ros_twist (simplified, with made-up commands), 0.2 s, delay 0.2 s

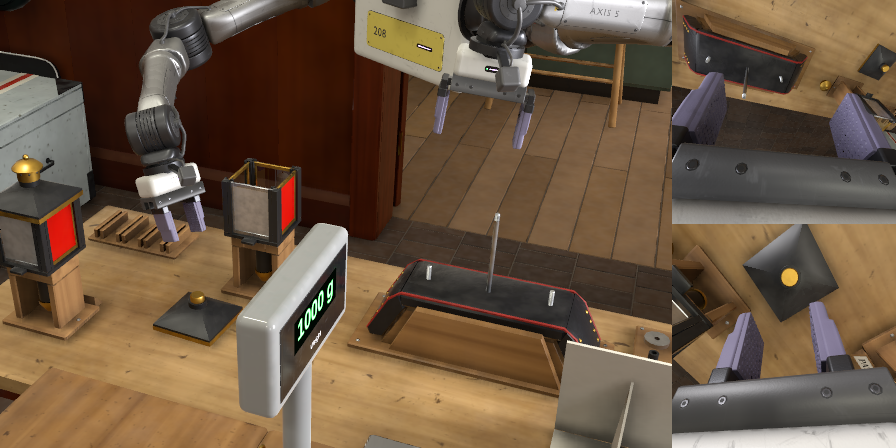R 591 12 964, -3 40 -92, 100 6 0, 44. L 384 454 1243, 15 -1 -99, 63 -77 10, 94. Base. Camera 1217 1155 1681, -56 -67 -48, -77 63 2

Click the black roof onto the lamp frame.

right_twist: {linear: {x: 0.006, y: 0.052, z: -0.120}, angular: {x: -0.01, y: 0.01, z: -0.05}}
right_gripper: {position: 0.044}
left_twist: {linear: {x: 0.000, y: 0.000, z: 0.000}, angular: {x: 0.00, y: 0.00, z: 0.00}}
left_gripper: {position: 0.094}
cmd_vel: {linear: {x: 0.000, y: 0.000}, angular: {z: 0.00}}
